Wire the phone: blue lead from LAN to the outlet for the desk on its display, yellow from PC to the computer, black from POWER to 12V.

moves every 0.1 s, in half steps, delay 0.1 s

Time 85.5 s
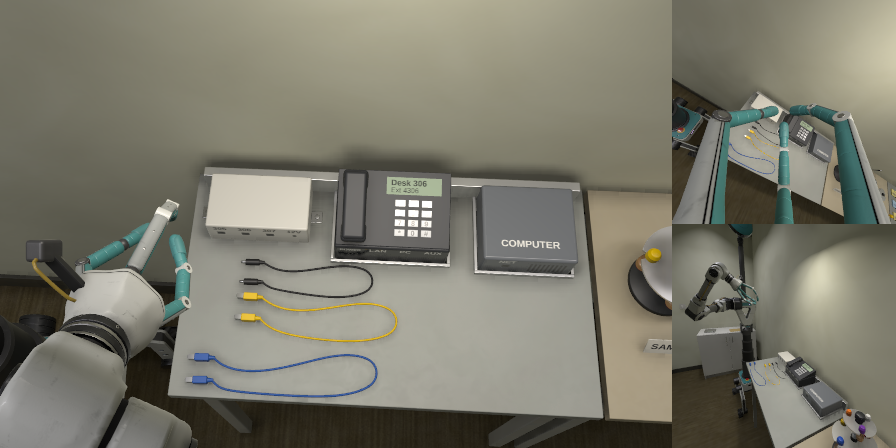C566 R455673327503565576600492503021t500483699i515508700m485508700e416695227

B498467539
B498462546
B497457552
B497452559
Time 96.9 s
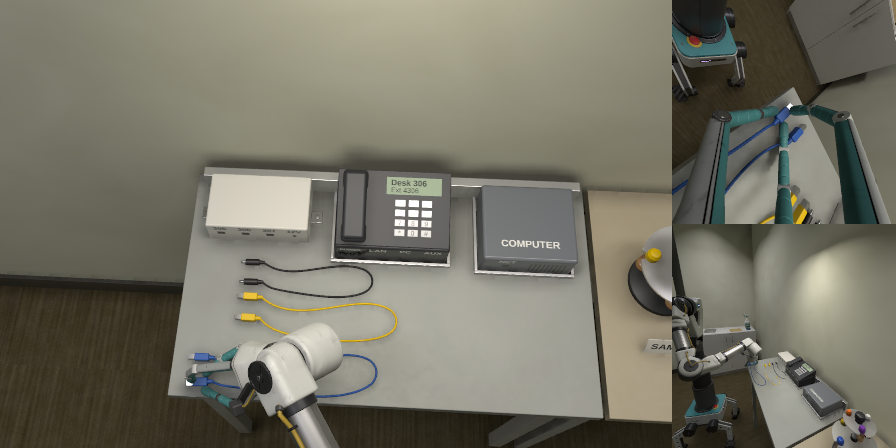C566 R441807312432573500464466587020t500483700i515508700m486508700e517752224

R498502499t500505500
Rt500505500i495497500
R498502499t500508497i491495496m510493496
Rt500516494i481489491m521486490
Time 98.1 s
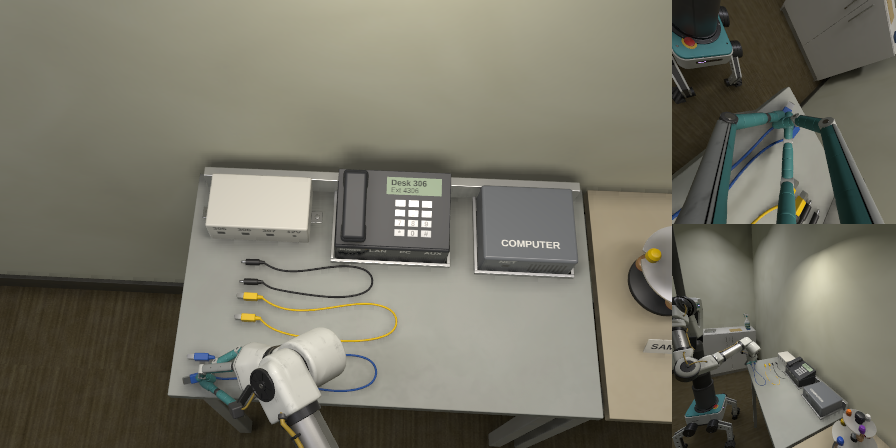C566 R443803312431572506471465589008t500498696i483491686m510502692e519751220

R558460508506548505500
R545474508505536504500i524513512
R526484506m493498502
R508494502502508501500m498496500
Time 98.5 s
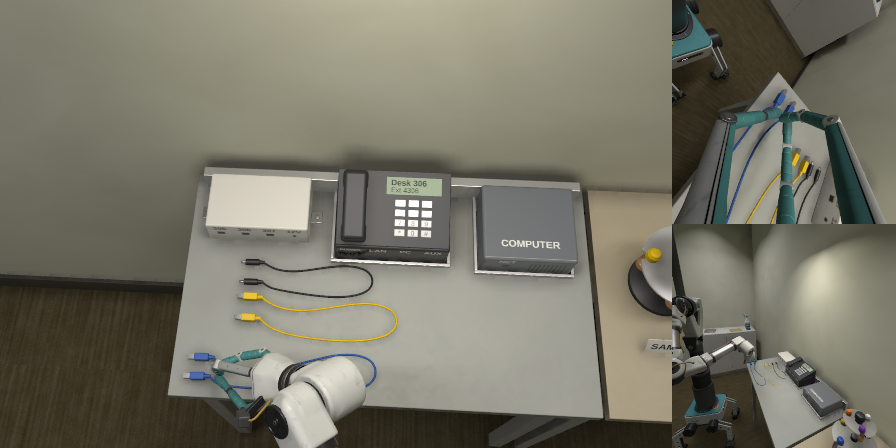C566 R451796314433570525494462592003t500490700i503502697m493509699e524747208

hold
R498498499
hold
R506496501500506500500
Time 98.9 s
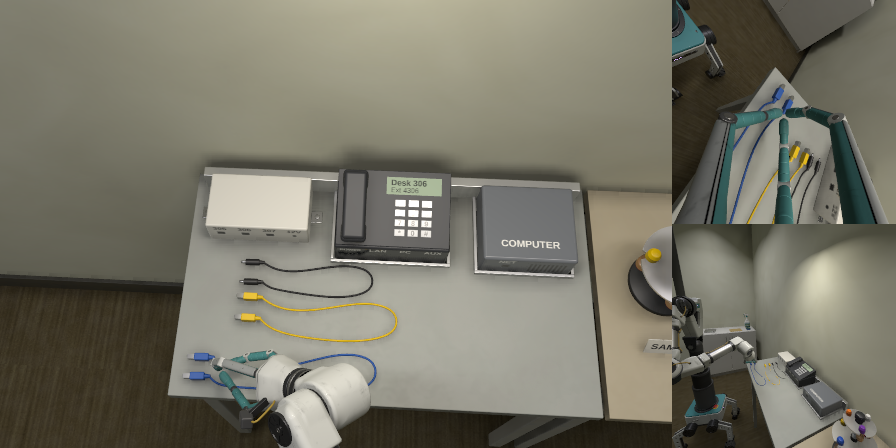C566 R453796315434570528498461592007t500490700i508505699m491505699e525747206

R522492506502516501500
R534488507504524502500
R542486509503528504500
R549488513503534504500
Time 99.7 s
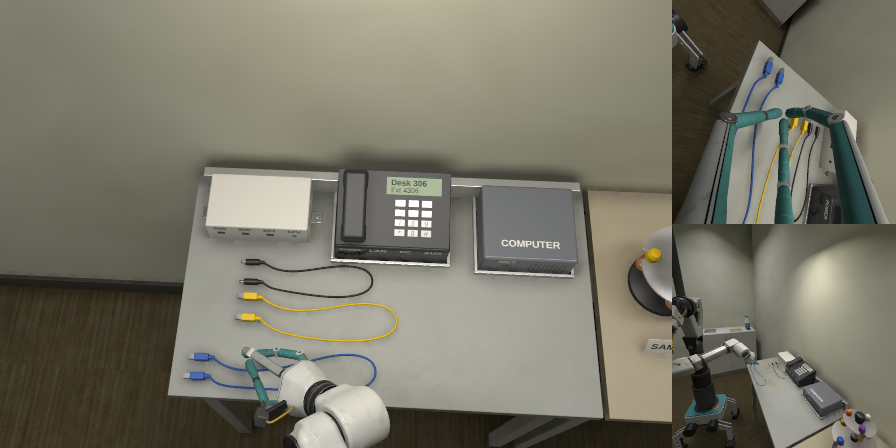C566 R466793320443567547524459588007t500490700i508505699m491505699e526744196

R578494531507550503500
R577498533507550503500
R577500534507550503500
R578502537506550505500
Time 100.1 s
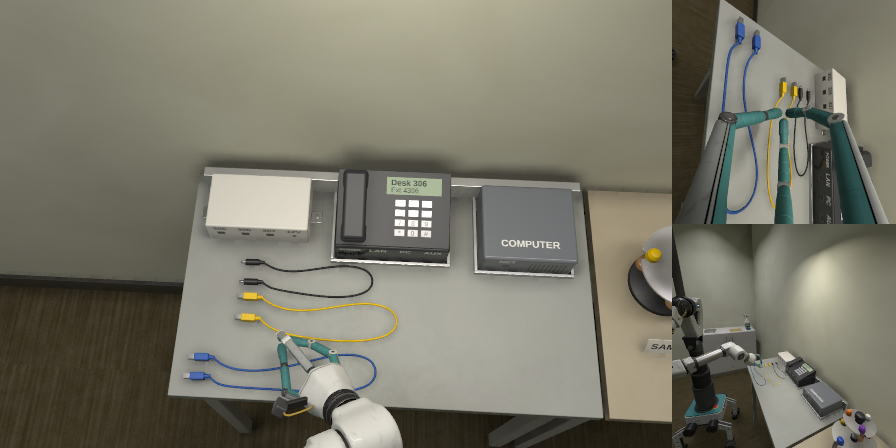C566 R480792326456564563549457576007t500490700i508505699m491505699e523746189

R578504542506550505500
R579506544505550504500
R578510546505552504500
R578512551505552503500
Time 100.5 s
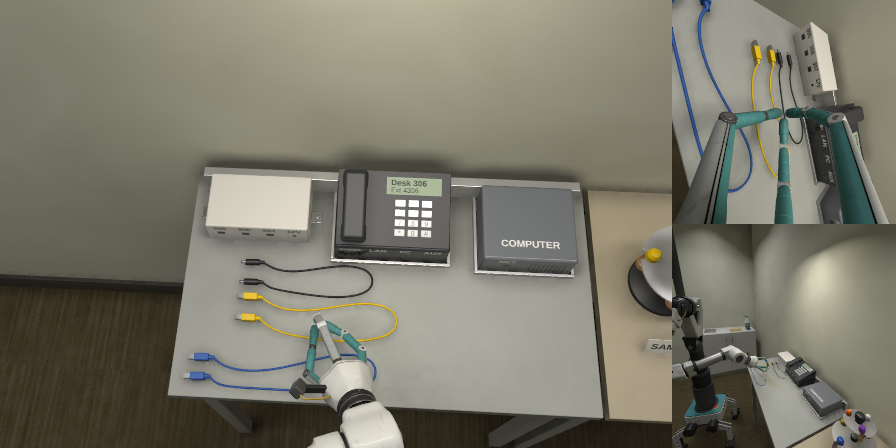C566 R495793334474560575569457558007t500490700i508505699m491505699e515755188

R578516555507552503500
R573520561507548503500
R565524564505542503500
R548524561504532502500
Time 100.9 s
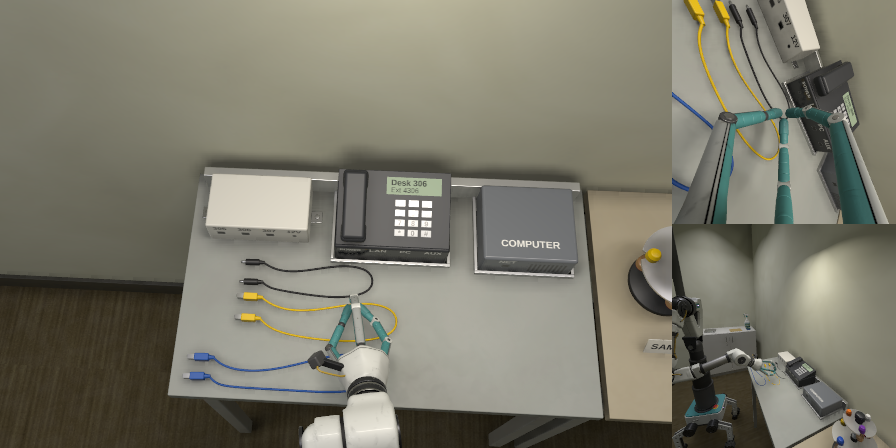C566 R509795344495558582584458535007t500490700i508505699m491505699e501766195

R533524556502522501500
R519516540
R507508523
hold
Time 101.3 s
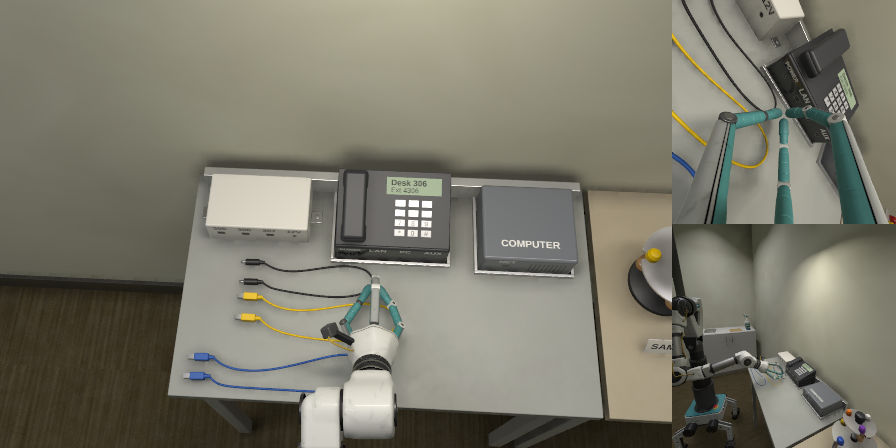C566 R517800353506556582588459522007t500490700i508505699m491505699e492771205

hold
hold
R497486496500488496500t500497500i503502500m498502500
R495474493500474491500t500493500i506504500m495504500
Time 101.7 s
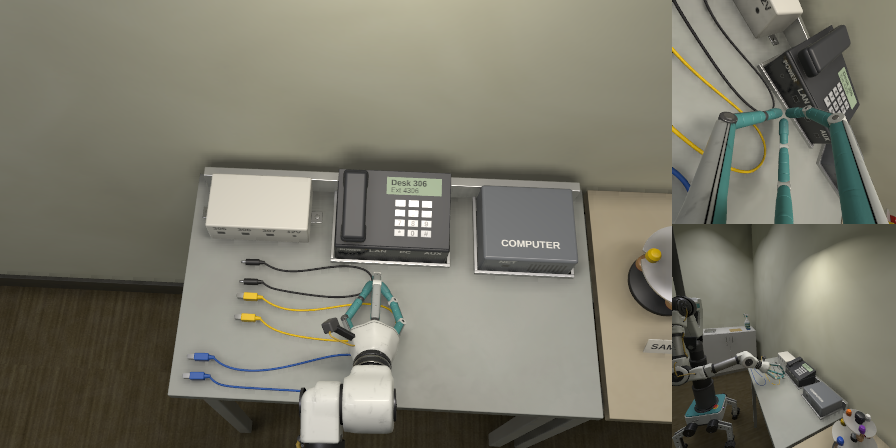C566 R518800354506556582588459521007t500490700i508505699m491505699e491772207

R488466488499462488500
R480466482499456488500
R472468475499452488500
R463472471499452488500m499500500
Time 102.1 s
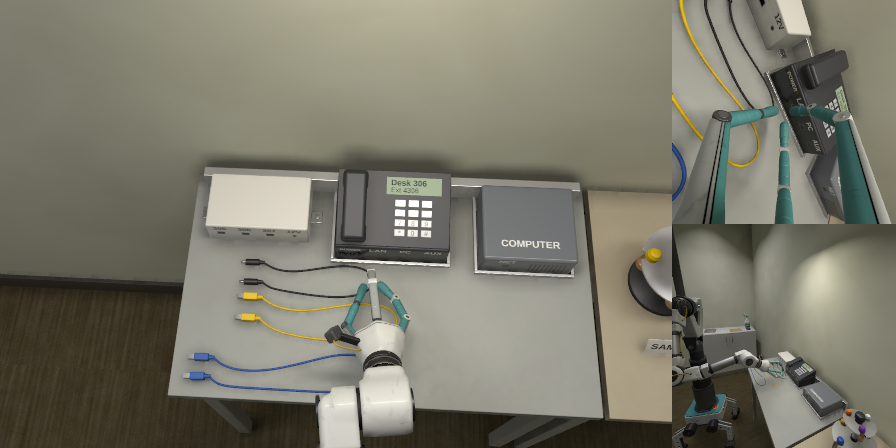C566 R515795353493557582580453539020t500483700i514508699m486509699e504765203

R456474468497452488500
R450476465497452488500
R445478462498450486500
R442482459498450486500
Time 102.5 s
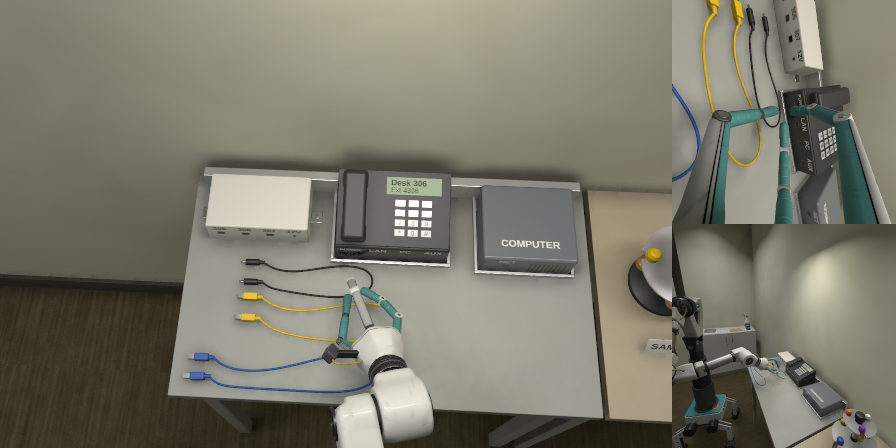C566 R507792347476559577563449559020t500483700i514509699m485508699e518753200

R437484456497450488500
R435486456497452488500
R431486454499452488500
R428490452497452488500
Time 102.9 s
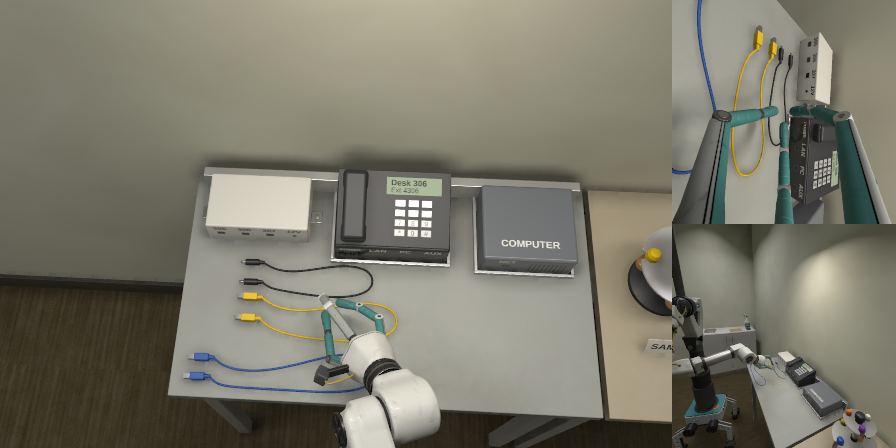C566 R496790340461562568540445573020t500483700i514509699m485508699e528742199

R424490450497450488500
R422490449497450488500
R419492448497450488500
R417494447500452487500
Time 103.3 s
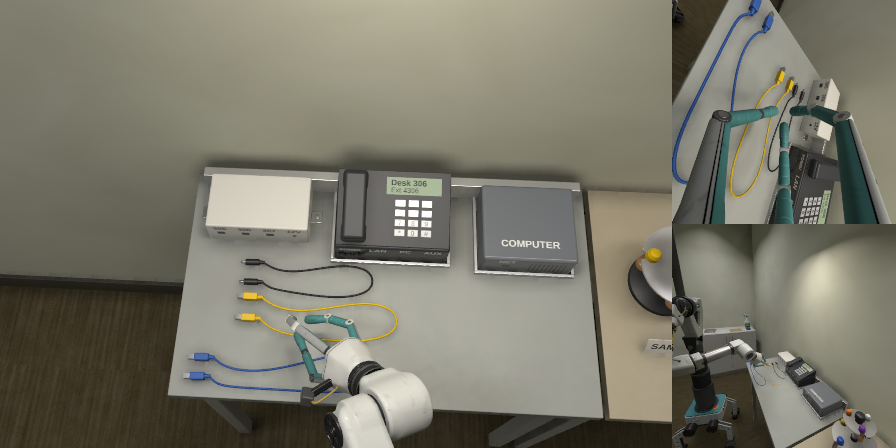C566 R483789331448566554514444582020t500483700i514509699m485508699e532737200

R412496447500452487500
R412496447498452486500
R409496445497452488500
R411498446497454488500
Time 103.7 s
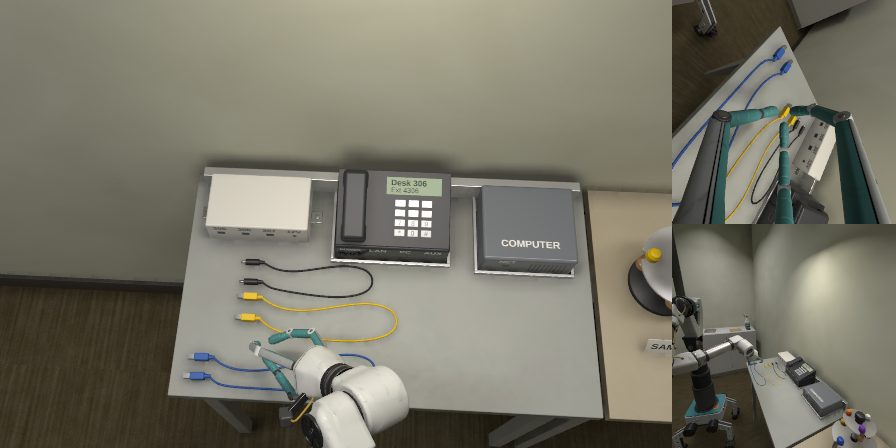C566 R469789321441571539487444582020t500483700i514509699m485508699e533736203

R418498450499458488500
R430498456498464490500
R452498470499474493500
hold
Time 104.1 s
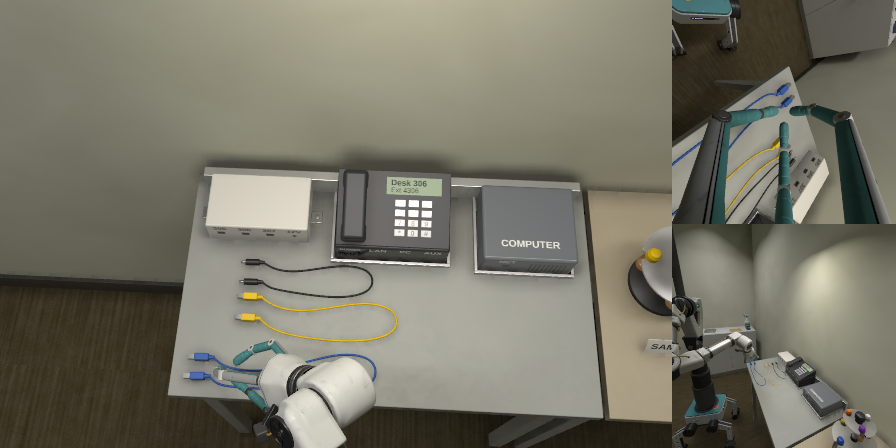C566 R456789312438575524466447577020t500483700i514509699m485508699e532737208

hold
hold
hold
hold
R481512498503502495500
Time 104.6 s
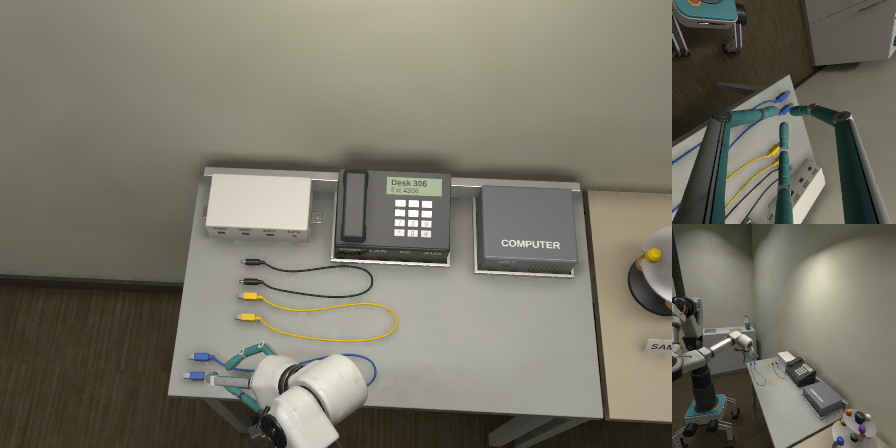C566 R454789311438576521462447576020t500483700i514509699m485508699e531738210

R464526496508504488500
R443544495511506481500
R434552495515506478500
R436554496515506478500
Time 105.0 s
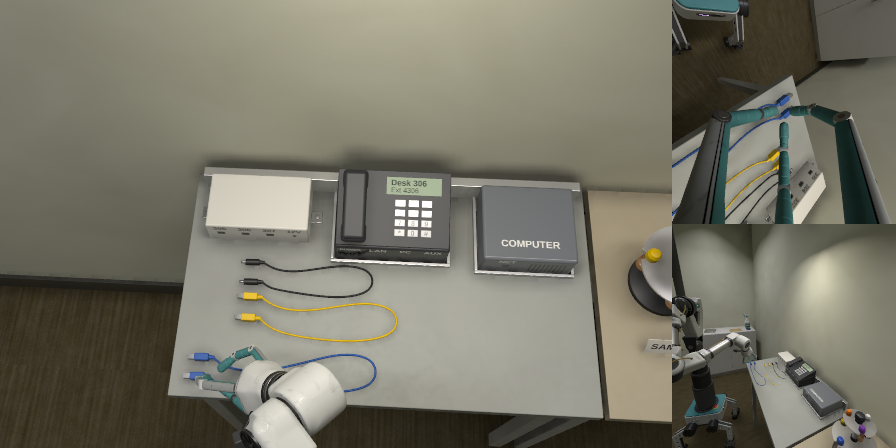C566 R449795311444579526460447575021t500483700i514509699m485508699e529741209

R444550497512506484500
R457542497508504488500
R468532498505502494500
R481522498
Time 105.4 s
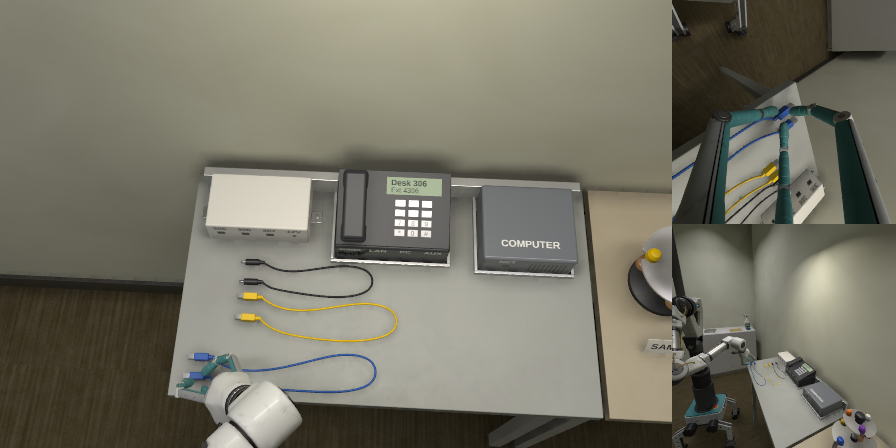C566 R441803311452582532457446572021t500483700i514509699m485508699e522750209

R489514499
R496506503
R497502505
R498502508
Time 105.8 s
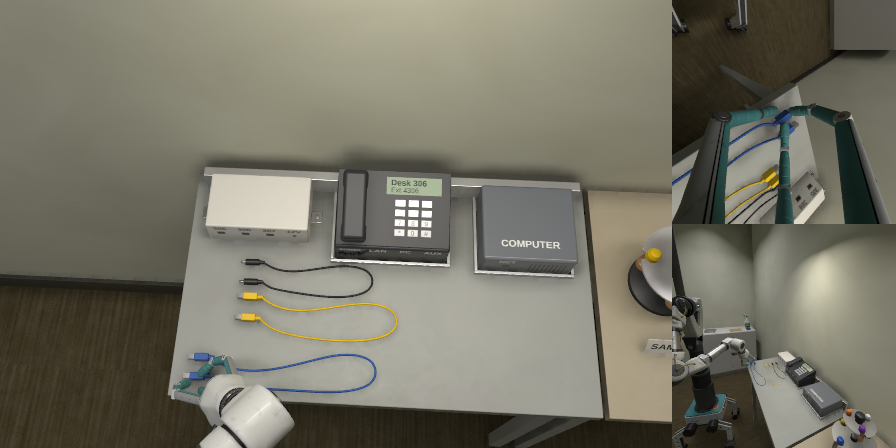C566 R440805311453582533456446572020t500483700i514509699m487509699e519752208

R497502510498500499500
R497504510492500498500
R496504509483500499500m497498502
R496504509473500500500
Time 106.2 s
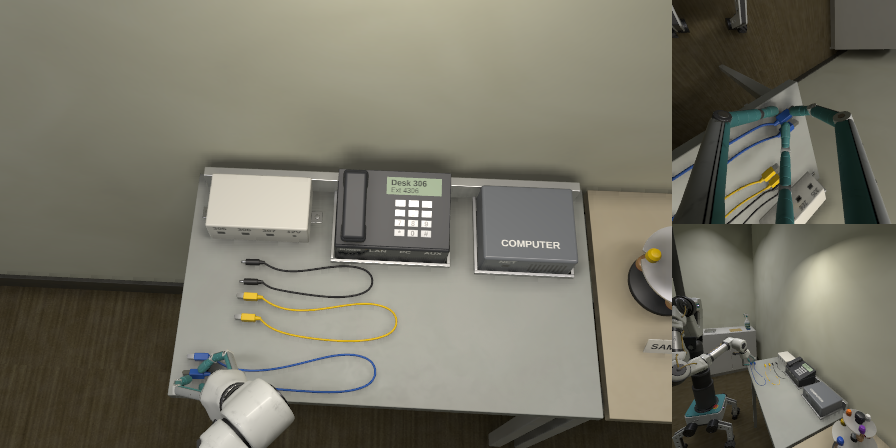C566 R440806313453582532456447573021t500483700i514509699m486511699e519753210

R497504510464500501500m499495501
R499504511458500504500m500494500
R499502511458498509500m501497499
R502502510463498518500
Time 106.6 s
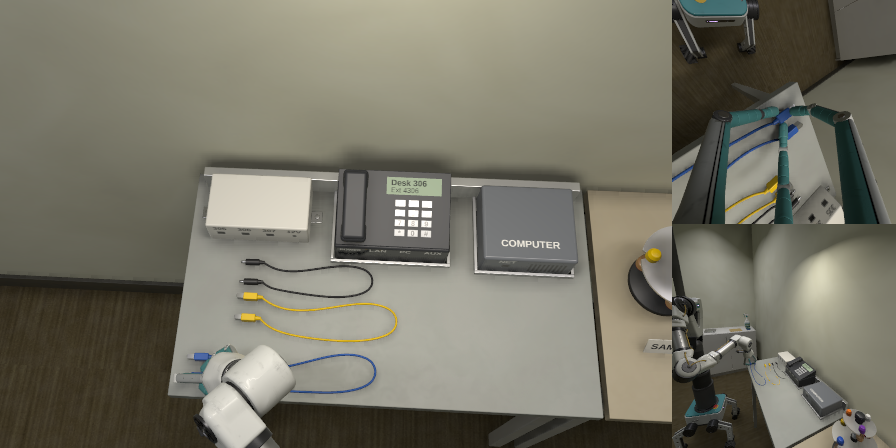C566 R440807314452586515457462582020t500485699i514509699m484508701e518752221

R504502506470498526500
R507504503481498535500t500498500m501500499
R506506501491498538500m501500499
R504504500498500528500
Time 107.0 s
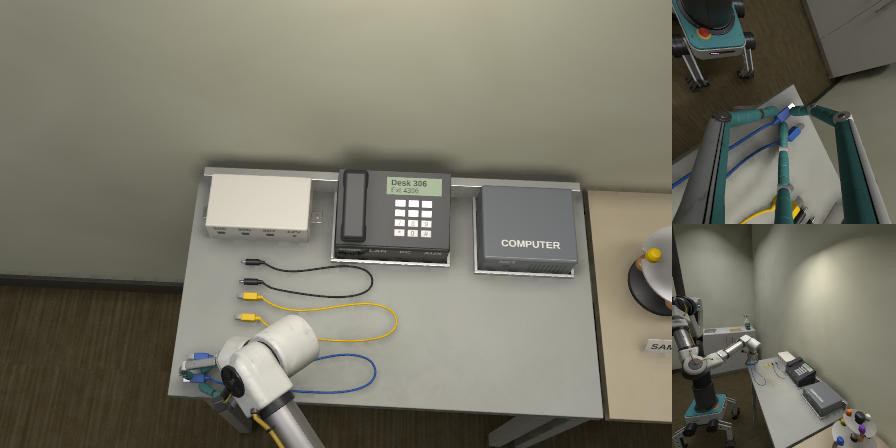C566 R440807314439579500461469587020t500484699i514509699m486507699e517751228

R503502499499500515500
Rt500498501
hold
hold
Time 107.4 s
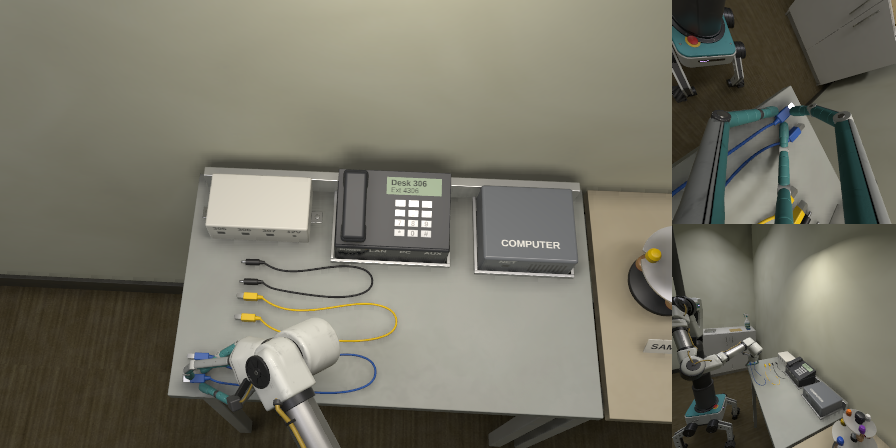C566 R440807314432573500464467587020t500483699i514509699m486508699e517752226

hold
Ri495497500
hold
hold
Ri499499500
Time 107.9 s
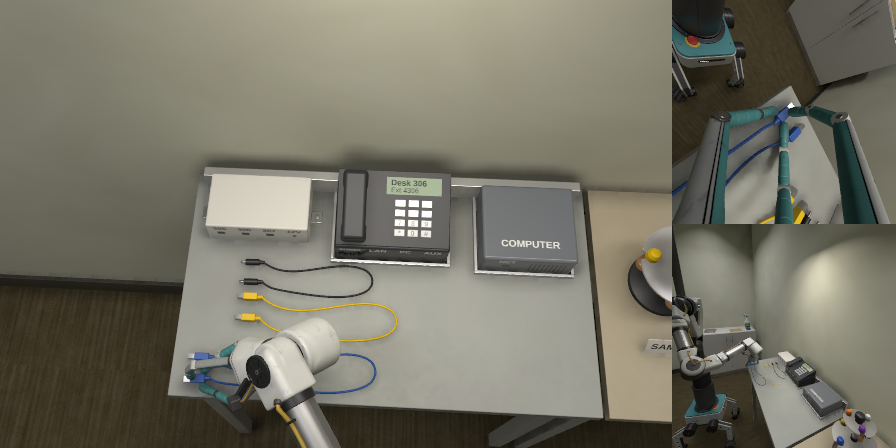C566 R440807314432573500464467587017t500484699i510506699m486508699e517752226

hold
hold
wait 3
Rt500504500m503498500
R496502498
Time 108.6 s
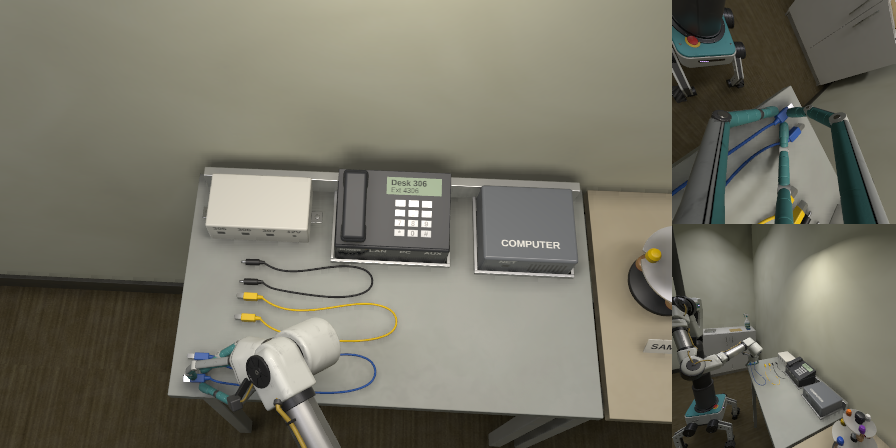C566 R440807314432573500464467587016t500484699i510506699m486508699e517752226

Rt500505500
Rt500507498i490494497m509494497
Rt500515494i480488491m519488492
Rt500522491i472484486m528483487
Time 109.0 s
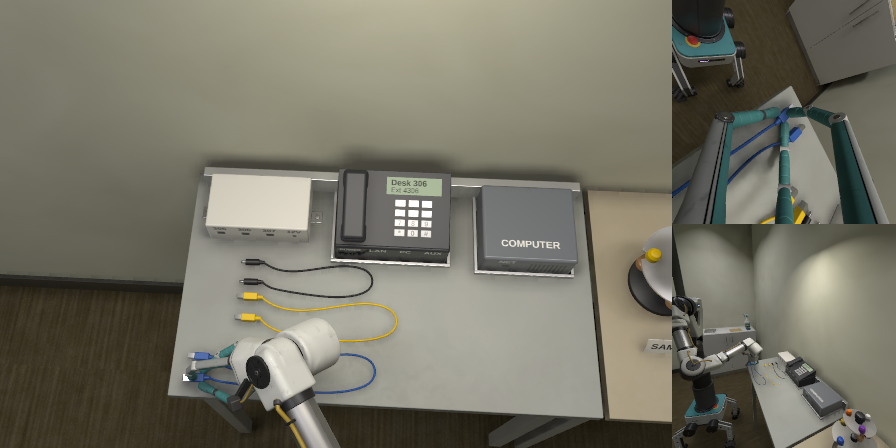C566 R440807314432573500464467587012t500487699i509505699m487508699e517752226

hold
hold
Rt500519492i477486489
hold
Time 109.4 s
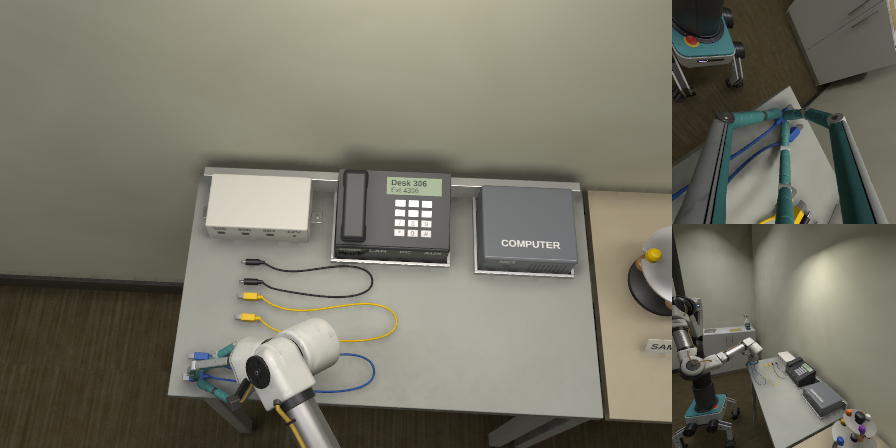C566 R440807314431573500464466587007t500490698i504503696m489509699e517752226

hold
Rt500517494i506504500m516489493
Ri505503499
Rm515487493
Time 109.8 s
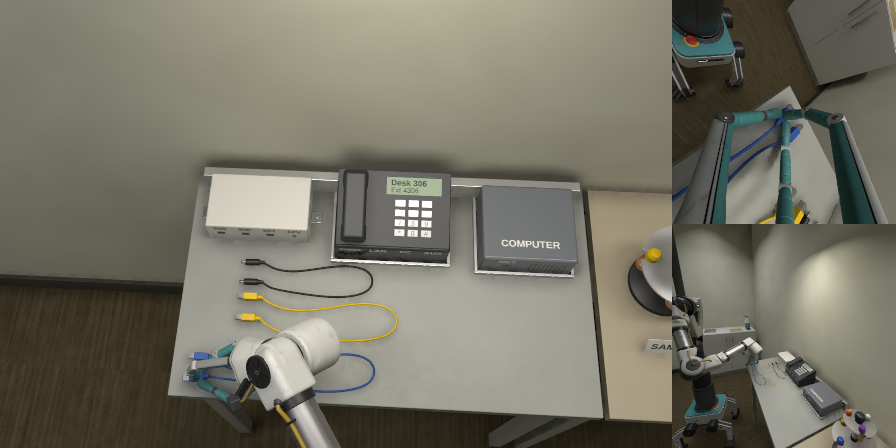C566 R440807314431573500464466587007t500490698i505503696m490510699e517752226

Rt500513496i505502500m512482494
Rt500512496i503500501m510481494
Ri500499502
hold
